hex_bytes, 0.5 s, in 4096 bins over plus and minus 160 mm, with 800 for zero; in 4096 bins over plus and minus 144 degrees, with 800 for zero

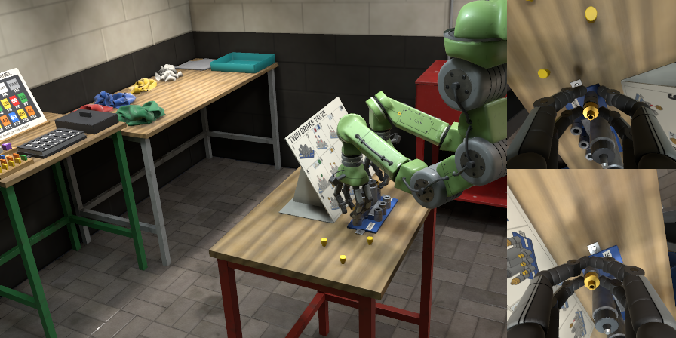R 340 817 1638, 0 100 0, 62 0 -78, 0, tips 18 -8 142, 18 3 140, -18 18 146, -18 -17 145. L 224 816 1463, 0 100 0, -63 0 78, 15, tips 19 16 146, 18 -15 146, -18 -19 148, -18 18 148. Base. Camera 882, -4 41 91, 100 9 0

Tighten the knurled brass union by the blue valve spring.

7F98348068037FF8A8C158006F585C80096088480096D8A180069789E7FF82B8018017FD8A6C8980082B8028007DC8038007C47FC8008407F8800800800
